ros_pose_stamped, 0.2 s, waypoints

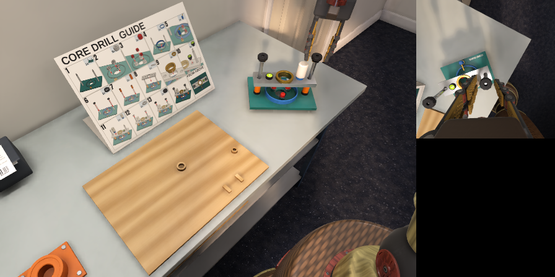R 482 -452 179, 0 0 -100, -89 -45 0, 43. Camera 170 294 700, 46 -42 -78, -69 -72 -1
pose: {position: {x: 0.4823, y: -0.4520, z: 0.1791}, orientation: {x: 0.853, y: -0.523, z: 0.001, w: 0.001}}
gripper: {position: 0.0430}

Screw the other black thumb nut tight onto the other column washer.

pose: {position: {x: 0.4816, y: -0.4518, z: 0.1792}, orientation: {x: 0.956, y: -0.293, z: 0.001, w: 0.000}}
